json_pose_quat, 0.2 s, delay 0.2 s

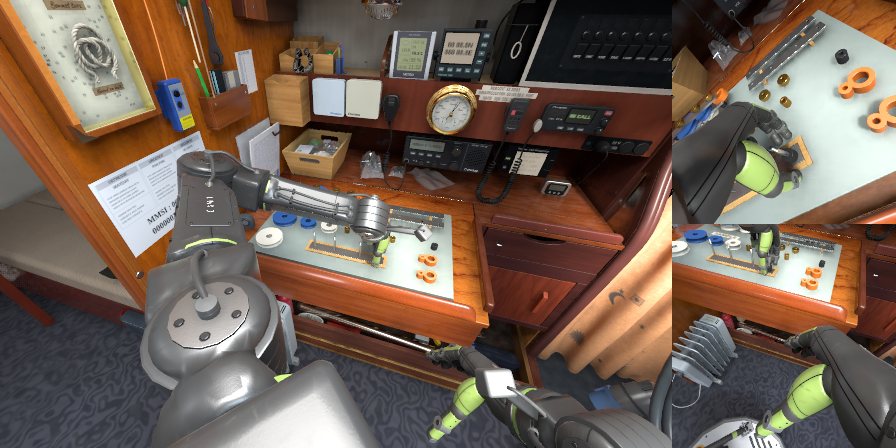R 282 141 63, -42 30 -86, 73 67 -12, 96, tips 15 -12 123, 21 106 124, 4 106 125, -13 107 122, -28 104 102. L 411 446 30, 0 0 -100, -75 -66 0, 41, tips 15 -19 124, 24 -75 125, 6 -74 125, -10 -41 64, -22 -40 58. Base. Head 59 38. Camera 65 77 530, 40 67 -62, 86 -51 0
{"right": {"position": [0.282, 0.141, 0.063], "rotation": [0.263, -0.402, -0.875, -0.051], "gripper": 0.096, "thumb": [0.015, -0.012, 0.123], "index": [0.021, 0.106, 0.124], "middle": [0.004, 0.106, 0.125], "ring": [-0.013, 0.107, 0.122], "little": [-0.028, 0.104, 0.102]}, "left": {"position": [0.411, 0.446, 0.030], "rotation": [0.000, 0.912, -0.410, 0.000], "gripper": 0.041, "thumb": [0.015, -0.019, 0.124], "index": [0.024, -0.075, 0.125], "middle": [0.006, -0.074, 0.125], "ring": [-0.010, -0.041, 0.064], "little": [-0.022, -0.040, 0.058]}, "base": [0.000, 0.000, 0.000], "head": [1.037, 0.672]}

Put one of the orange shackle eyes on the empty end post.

{"left": {"position": [0.412, 0.446, 0.078], "rotation": [0.001, 0.907, -0.421, 0.001], "index": [0.023, -0.076, 0.126], "ring": [-0.010, -0.040, 0.066], "little": [-0.021, -0.040, 0.059]}}
